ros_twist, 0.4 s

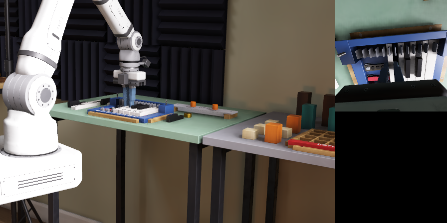R 501 136 812, -1 0 -100, 25 -97 0, 12. Base. Camera -552 -1255 1119, 65 73 -18, 75 -66 3

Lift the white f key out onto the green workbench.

twist: {linear: {x: 0.000, y: 0.000, z: 0.028}, angular: {x: 0.00, y: 0.00, z: 0.00}}
gripper: {position: 0.008}
cmd_vel: {linear: {x: 0.000, y: 0.000}, angular: {z: 0.000}}
